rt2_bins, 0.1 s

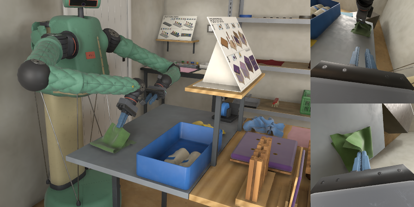R 558 -337 883, -6 -62 -78, -7 -78 62, 3. L 543 -37 924, -1 -93 -38, -100 1 0, 18. Base. Camera 1310 -1423 1385, -44 85 -28, 88 47 2

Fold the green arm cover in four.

0 129 130 126 122 129 128 255 128 129 128 128 128 128 213 128 128 128
